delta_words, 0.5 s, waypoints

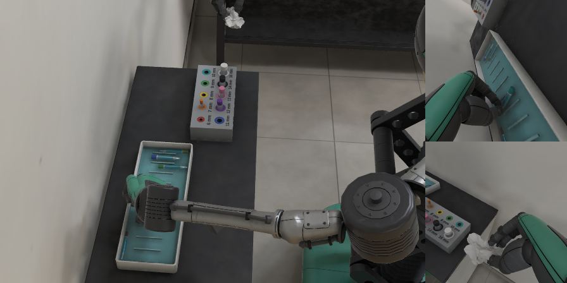R 37 840 1142, 2 93 -37, -100 -1 -9, 8, tips 11 29 125, 24 53 126, 5 51 128, -10 43 56, -22 42 51. L -136 938 635, -40 92 3, -7 0 -100, 0, tips 14 -43 124, 16 -54 125, 7 -45 65, -10 -43 57, -22 -41 52. Base. Camera 960, 0 75 66, 100 0 0

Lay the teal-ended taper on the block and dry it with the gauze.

R right 0 close 8t505520495i498492497m500489494r500500499l500500500 L right 17 near 1 tipaway 0 open 1t501493498i501507498m500501501r500501500l501501501 B500500500
